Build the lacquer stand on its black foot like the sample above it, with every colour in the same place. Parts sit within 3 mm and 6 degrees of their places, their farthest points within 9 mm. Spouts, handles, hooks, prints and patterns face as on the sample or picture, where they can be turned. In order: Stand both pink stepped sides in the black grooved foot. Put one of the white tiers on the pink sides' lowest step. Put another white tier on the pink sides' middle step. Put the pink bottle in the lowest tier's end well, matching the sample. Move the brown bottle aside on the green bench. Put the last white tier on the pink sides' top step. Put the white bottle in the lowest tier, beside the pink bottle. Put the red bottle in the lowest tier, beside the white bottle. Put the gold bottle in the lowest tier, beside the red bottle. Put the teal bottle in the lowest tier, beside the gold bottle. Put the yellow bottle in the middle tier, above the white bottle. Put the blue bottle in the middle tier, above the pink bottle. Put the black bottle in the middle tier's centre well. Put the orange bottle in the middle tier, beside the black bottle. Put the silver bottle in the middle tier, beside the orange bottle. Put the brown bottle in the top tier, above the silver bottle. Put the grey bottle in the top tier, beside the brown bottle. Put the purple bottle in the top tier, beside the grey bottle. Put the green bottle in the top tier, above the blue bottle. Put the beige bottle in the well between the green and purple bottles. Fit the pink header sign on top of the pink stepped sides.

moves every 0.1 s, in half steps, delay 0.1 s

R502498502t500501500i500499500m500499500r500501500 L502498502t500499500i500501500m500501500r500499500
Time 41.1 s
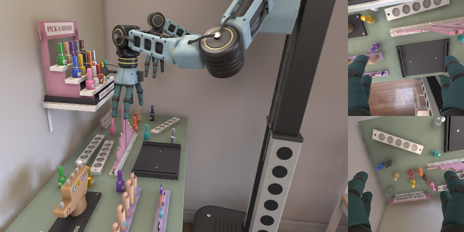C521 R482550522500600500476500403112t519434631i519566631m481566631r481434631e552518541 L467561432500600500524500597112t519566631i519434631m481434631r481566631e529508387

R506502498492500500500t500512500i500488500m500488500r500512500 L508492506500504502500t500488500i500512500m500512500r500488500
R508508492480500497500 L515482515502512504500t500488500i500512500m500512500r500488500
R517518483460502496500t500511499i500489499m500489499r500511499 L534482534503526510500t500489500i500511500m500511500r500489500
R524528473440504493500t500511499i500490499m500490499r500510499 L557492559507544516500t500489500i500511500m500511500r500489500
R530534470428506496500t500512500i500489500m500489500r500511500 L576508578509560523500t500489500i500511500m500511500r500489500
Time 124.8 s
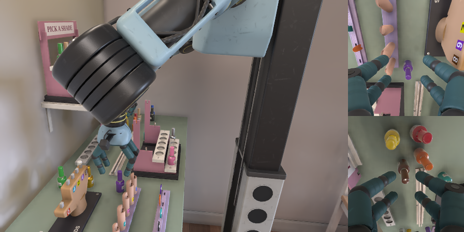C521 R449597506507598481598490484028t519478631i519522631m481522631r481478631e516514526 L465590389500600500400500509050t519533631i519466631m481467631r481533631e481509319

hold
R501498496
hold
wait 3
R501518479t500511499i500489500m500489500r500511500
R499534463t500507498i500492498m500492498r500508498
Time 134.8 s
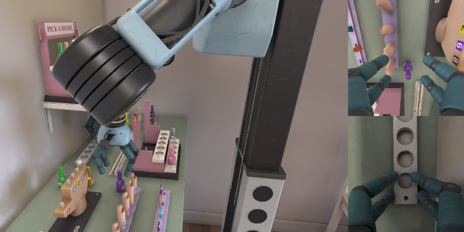C521 R425614482497593463400500506020t519480630i519517629m481526632r481474631e491523493 L465590389500600500400500509050t519533631i519466631m481467631r481533631e481509319

R570500524500512500500i500503501m500492499r500507499
R580500549498516500500m500490499r500507499
R570500576498516500500r500507499
R551500595498514499500m500489498r500508499
R536502607500510498500m500488497r500509498
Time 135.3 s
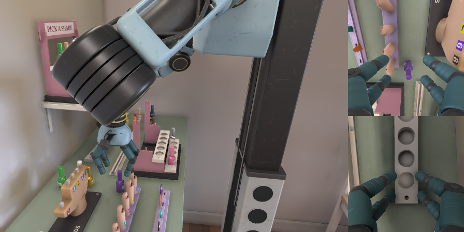C521 R437614489494593463401499515027t519479631i519522631m481526633r481475632e508529502 L465590389500600500400500509050t519533631i519466631m481467631r481533631e481509319

R526502609500508498500m500488497
R519502598500506500500m500487496r500510497
R515500579500506500500m500487496r500511497
R510500551m500486496r500512497
Rr500513497
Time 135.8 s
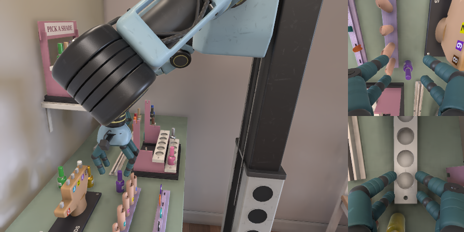C521 R441614508492593463402500520027t519479631i519522631m481524632r481474632e510526509 L465590389500600500400500509050t519533631i519466631m481467631r481533631e481509319

R505500511m500486496r500514496
Rm500485496r500515496
Rm500485495
Rm500484495r500516495
Rt500488500i500512500m500497497r500504497
Rt500483500i500517500m500504498r500497498
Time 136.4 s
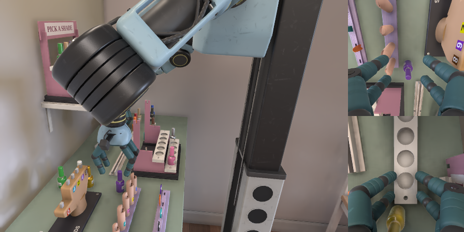C521 R441614510492593463402500521028t519478631i519522631m481525632r481474632e509526510 L465590389500600500400500509050t519533631i519466631m481467631r481533631e481509319

Rm500506498r500494498
Rm500508499r500493499
Rm500509500r500491500
Rm500508501r500492501
hold
